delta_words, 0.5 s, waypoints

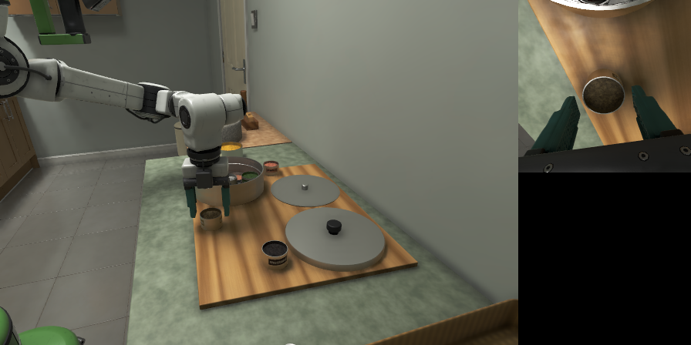R -121 369 609, 0 100 0, 100 0 5, 66. Base. Camera 429, -1 41 91, 100 2 0

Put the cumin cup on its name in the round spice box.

R down 18 tipaway 0 close 7 B500500500
